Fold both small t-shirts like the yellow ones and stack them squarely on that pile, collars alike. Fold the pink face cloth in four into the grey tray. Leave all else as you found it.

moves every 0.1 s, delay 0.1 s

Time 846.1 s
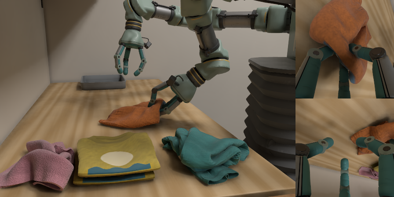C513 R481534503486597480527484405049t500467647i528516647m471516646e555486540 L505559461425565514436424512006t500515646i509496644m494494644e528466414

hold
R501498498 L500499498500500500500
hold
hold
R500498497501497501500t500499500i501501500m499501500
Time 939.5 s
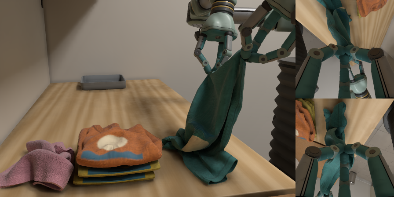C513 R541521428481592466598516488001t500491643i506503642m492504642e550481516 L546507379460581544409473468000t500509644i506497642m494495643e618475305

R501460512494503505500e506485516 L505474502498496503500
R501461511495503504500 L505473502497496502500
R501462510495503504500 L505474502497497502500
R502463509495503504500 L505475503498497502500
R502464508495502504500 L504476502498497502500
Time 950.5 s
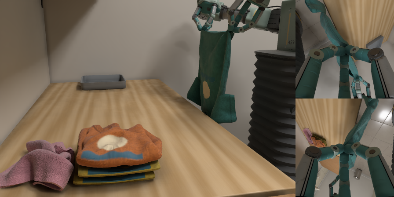C513 R555497535469585458595523477001t500491643i506503642m492504643e578472625 L567497471457585529413469461000t500509644i505497642m494496643e622462393

R502529500502499497500 L502530500499501496500
R501530500502499497500 L502530500499501497500
R502531500503499496500 L501531500499500496500e495513499
R501532500 L501531500499500496500
R499532500502500497500 L499532500
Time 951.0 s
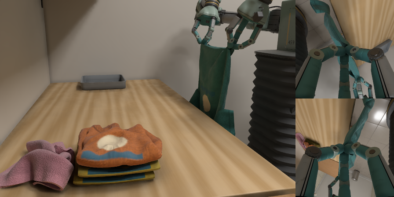C513 R556510535474588460596519478001t500491643i506503642m492504643e577479625 L567511471462588528411474463000t500509644i505497642m494496643e620468392

R497533499501500498500 L497533500500500498500
R492534499501500498500 L492535498500500498500
R487536498501499498500 L488535497500500498500t500480487
R482535497500499498500 L482535496500501498500
R478534496500500498500 L479534496501501498500
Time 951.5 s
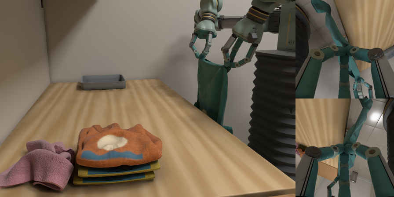C513 R554525535477590462597515479001t500491643i506503642m492504643e576489624 L565525471466590528410477463000t500509644i505497641m494496643e618475393

R476531496500500498500 L476531495
R475527496 L476528495500500499500
R476523496 L476523494
R476518495501500501500 L476519495
R476515496501501503500 L476515495499499502500
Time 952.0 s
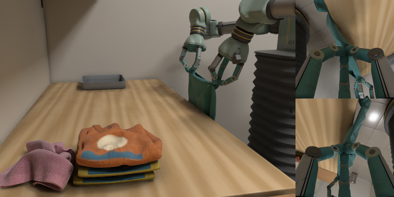C513 R543539533480590462597513480001t500491643i506503642m492504643e575499621 L555539469468591529409480463000t500509644i504497641m494496643e614484395

R476513495501501504500 L476513495498499503500e489504509
R476512495501501505500 L476512495497499504500e488504510
R476511495501501505500 L476511495497499505500
R475509495501501505500 L475509495497499505500
R475509495501501504500 L475509495497499504500
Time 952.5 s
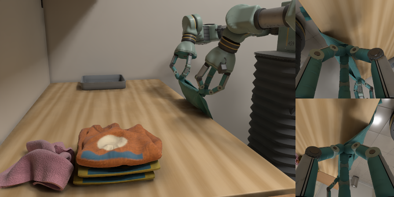C513 R532545531476590464596517479001t500491643i506503642m492504643e573504617 L544545467465590526410476463000t500509644i504497641m494496643e610486398

R475509495501501504500 L475508496498499503500
R475508495500501504500 L475507495498499503500
R476506495500501504500 L475506496498499504500
R476505495500501504500 L476505495498499504500
R477503496501501504500 L477504496498499504500
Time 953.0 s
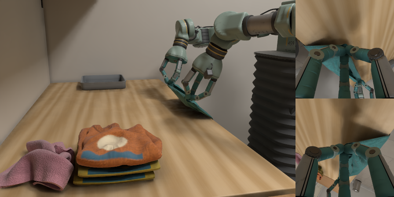C513 R520549529470589465595523478001t500491643i506503642m492504643e570508611 L532549465460589522412469463000t500509644i505497641m494496643e605489403

R477503496501501504500 L478503496498499503500
R478502496501501504500 L478502496498499503500
R478502496501501504500 L478502496498499503500
R479501495500501504500 L479501496498499503500
R479500495500501503500 L479500496498499503500
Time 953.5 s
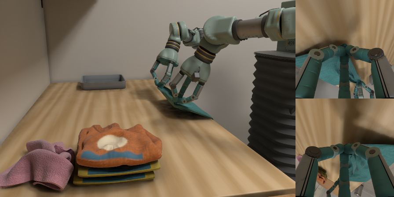C513 R510551527465588467593529478001t500491643i506503642m492504643e568509605 L521551463456588519414465462000t500509644i505497641m494496643e601491407

R480500495500501503500 L480500496498500503500
R481499496501501503500 L481500496
R487499498 L487499498499500502500
hold
L499498500
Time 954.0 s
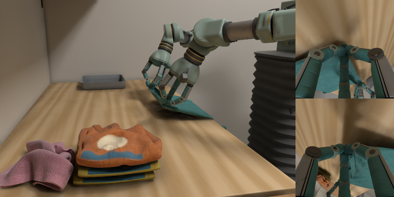C513 R502552526462587468592532477001t500491643i506503642m492504643e567509601 L514552462453587518415462463000t500509644i505497641m494496643e598492410

R501498500
hold
L501499500
hold
hold
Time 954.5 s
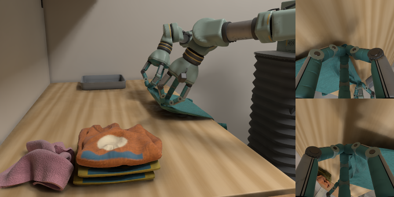C513 R502552526462587468592532477001t500491643i506503642m492504643e567509600 L513552462453586517416461463000t500509644i505497641m494496643e598492410

L501499500
hold
hold
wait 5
B501500500
B507500500
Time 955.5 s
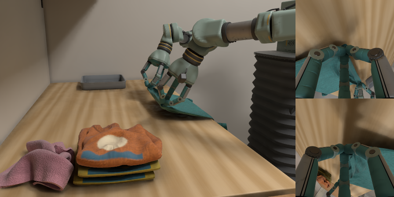C513 R502552526462587468592532477001t500491643i506503642m492504643e567509600 L513552462453586517416461463000t500509644i505497641m494496643e598492410

B516500500
B526499500
L498502499500500499500 B535499500
B542499500
L500499500 B547499500
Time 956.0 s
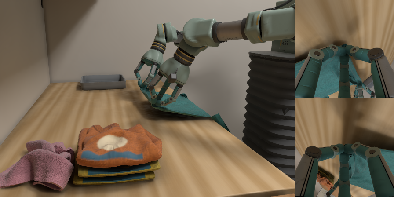C513 R493552524461587468592532477001t500491643i506503642m492504643e557510599 L504552460453586517416461463000t500509644i505497641m494496643e588492409

B550498500
B552498500
B551499500
B547499500
B542499500
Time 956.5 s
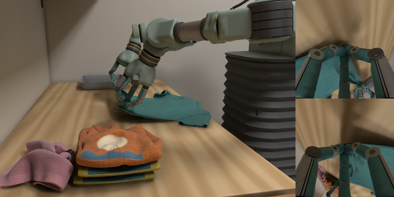C513 R467552521462587468592532477000t500491643i506503642m492504643e532509595 L478552457453587517415462463000t500509644i505497641m494496643e563492405

B535499500
B527499500
B518499500
hold
hold
